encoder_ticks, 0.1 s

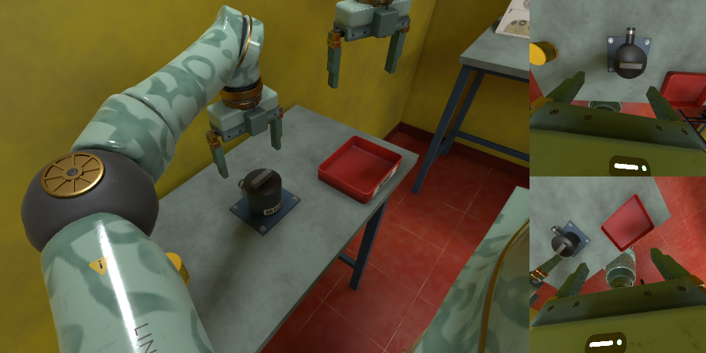R joints 139 58 -107 107 -109 124 -150, 447 -296 283, -1 0 -100, -41 -91 0, 110. L joints 112 -5 -92 63 -116 113 -157, 524 -71 184, -1 1 -100, -13 -99 -1, 110. Torso joints 263. Camera 183 178 551, 55 -44 -71, -69 -72 -8
3633,2704,830,3269,812,3454,336,110,3317,1987,996,2762,729,3333,265,110,263

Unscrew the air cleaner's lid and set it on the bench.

3633,2702,831,3269,812,3454,338,110,3290,1947,985,2700,721,3300,249,110,263
